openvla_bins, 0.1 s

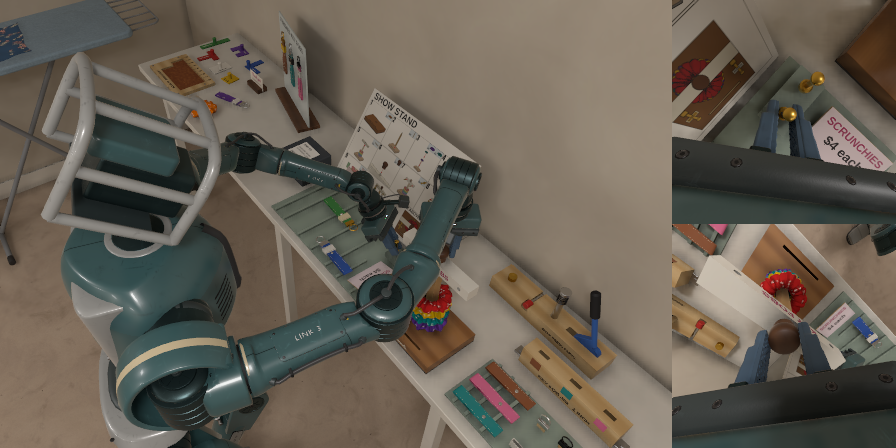R 219 55 1155, -2 68 73, -100 -4 1, 32. L 156 63 1466, 46 75 48, -42 66 -62, 14. Base. Camera 1932, -1 -69 -72

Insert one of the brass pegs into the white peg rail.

128 128 128 128 128 128 0 128 124 124 128 128 128 0 128 128 128
